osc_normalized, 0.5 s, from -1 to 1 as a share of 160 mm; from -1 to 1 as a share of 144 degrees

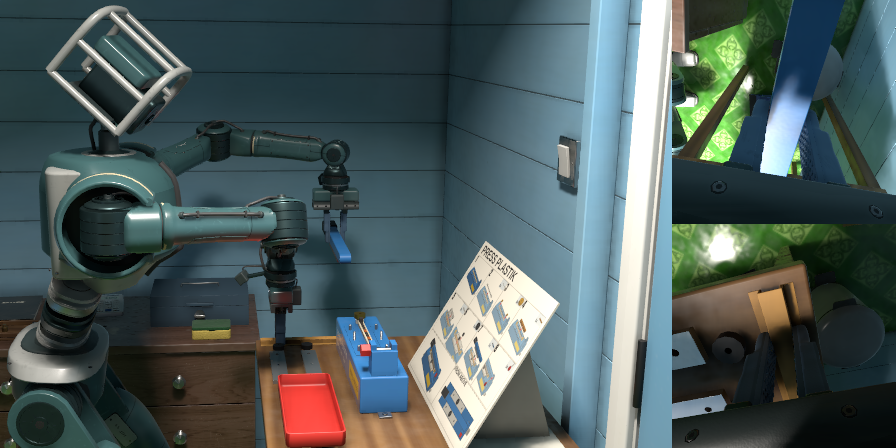R 364 129 814, 0 0 -100, 1 100 0, 16. L 519 406 972, 0 -1 -100, 100 -1 0, 25. Base. Camera 230 -1763 1477, 13 97 -21, 99 -13 2

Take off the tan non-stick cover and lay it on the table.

[0.001, 0.006, 0.012, 0.001, 0.000, 0.000, 0.44, 0.000, 0.000, 0.000, 0.000, 0.000, 0.000, 1.00, 0.000, 0.000, 0.000]
